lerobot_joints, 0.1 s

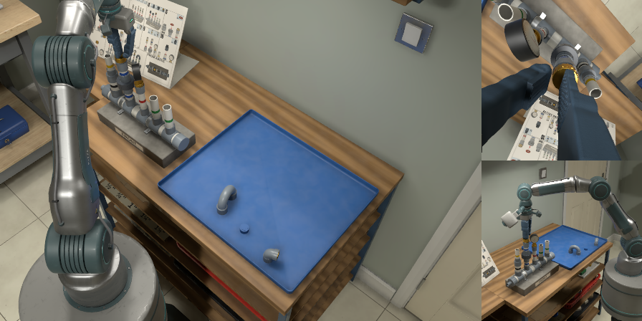R joints -40 30 69 0 80 18, 503 400 311, 1 0 -100, -38 93 0, 15. Torso joints 96. Base. Camera -138 -607 1209, 48 40 -78, 65 -76 1
{"j1.pos": -40.4, "j2.pos": 30.4, "j3.pos": 68.8, "j4.pos": -0.3, "j5.pos": 80.5, "j6.pos": 18.3, "grip.pos": 16, "t1.pos": 96.1, "forward.pos": 0.0, "left.pos": 0.0, "turn_left.pos": 0.0}

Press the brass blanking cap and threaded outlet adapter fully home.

{"j1.pos": -40.2, "j2.pos": 30.4, "j3.pos": 70.9, "j4.pos": 0.1, "j5.pos": 78.5, "j6.pos": 23.5, "grip.pos": 16, "t1.pos": 95.8, "forward.pos": 0.0, "left.pos": 0.0, "turn_left.pos": 0.0}
